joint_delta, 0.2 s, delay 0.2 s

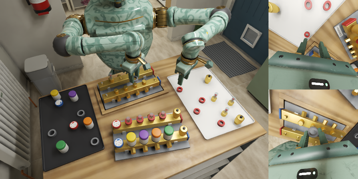R joints 120 4 -88 89 -112 115 -2, 461 46 125, 0 -1 -100, 76 -65 0, 32. L joints 130 53 -103 104 145 -115 -50, 506 273 129, 0 -1 -100, 67 -74 0, 41. Torso joints 216. Base. Camera 1055 15 767, -63 3 -78, 10 99 -4

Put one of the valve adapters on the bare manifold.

R484415499448493477527490 L506566426377447522728500 B500500500
